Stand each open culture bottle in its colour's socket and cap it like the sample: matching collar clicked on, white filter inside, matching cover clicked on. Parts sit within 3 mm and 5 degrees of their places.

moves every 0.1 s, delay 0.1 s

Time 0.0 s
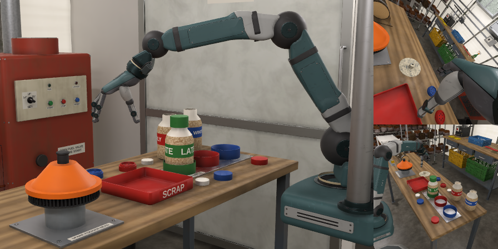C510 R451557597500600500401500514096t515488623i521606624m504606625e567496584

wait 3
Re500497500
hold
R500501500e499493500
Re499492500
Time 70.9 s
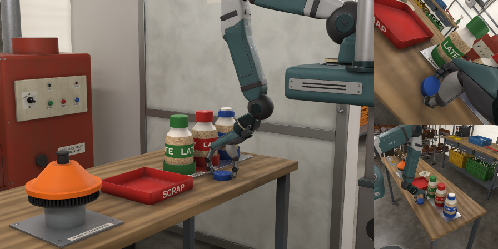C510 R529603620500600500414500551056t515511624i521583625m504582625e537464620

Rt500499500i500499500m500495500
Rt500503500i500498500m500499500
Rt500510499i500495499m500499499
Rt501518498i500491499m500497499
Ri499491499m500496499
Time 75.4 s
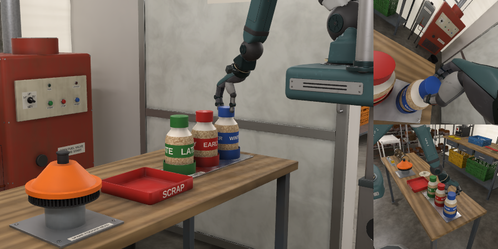C510 R537562685499600501448499586049t515514624i521577625m503577624e575431629

R501492499
R501491499
hold
hold
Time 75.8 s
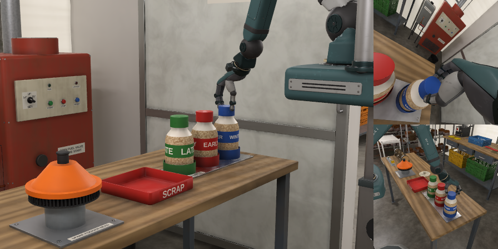C510 R537560685500600500448500586049t515514624i521578625m503578624e576429627

R500498500
R500499500t504541488i499475494m501486497
R500502500t501515498i500491499m500495499
R500504500t500499500i500501500m500501500
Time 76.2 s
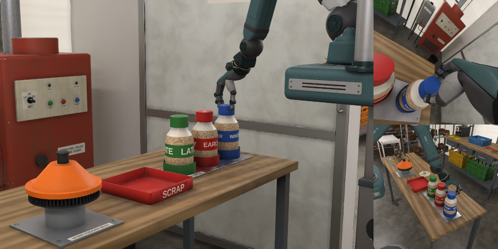C510 R537560685500600500448499586049t515514624i522578625m503578625e576429627

R501503500t500497500i500503500m500503500
R501501499t500496500i500505500m500505500
Rt500484499i499517500m500517500
R500498500t500482499i499522499m501519500
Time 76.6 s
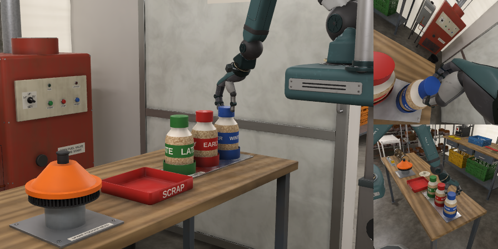C510 R537561685500600500448500586056t515510624i522581625m503581625e576430628

R500490500t500488499i499513499m501512500
R500479499t500497500i500502500
R502466497
R505459493t500502500m500499500
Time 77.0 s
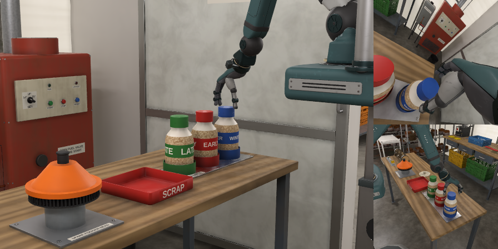C510 R537557685500600500448500586088t515495624i521599625m504598625e577427625

R511460484t500501500i500499500
R517467474
R521478468
R522486467
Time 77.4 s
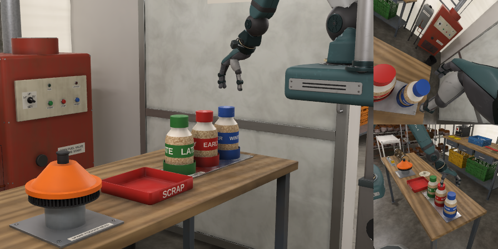C510 R541541678500600500448500586085t515496624i521597625m504597625e586416612

R518492474
R512495482
R506498491
R502500497
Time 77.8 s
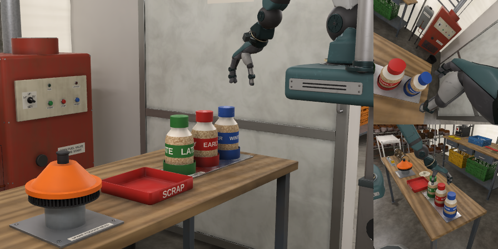C510 R549537666500600500449500586085t515496624i521597625m504597625e592411601

hold
hold
hold
hold
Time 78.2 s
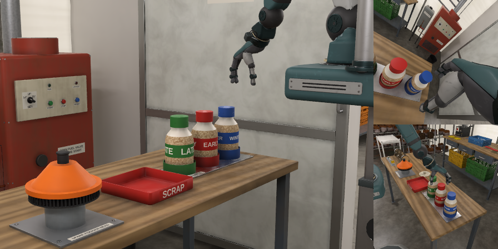C510 R549537666500600500449500586085t515496624i521597625m504597625e593411600

hold
hold
hold
hold
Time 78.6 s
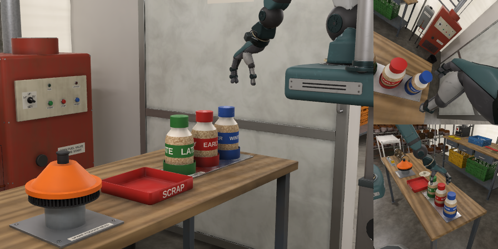C510 R549537666500600500449500586085t515496624i521597625m504597625e593411600

hold
hold
hold
hold
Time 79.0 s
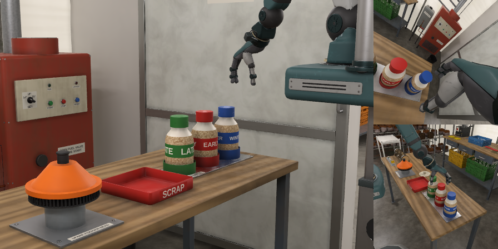C510 R549537666500600500449500586085t515496624i521597625m504597625e593411600

done
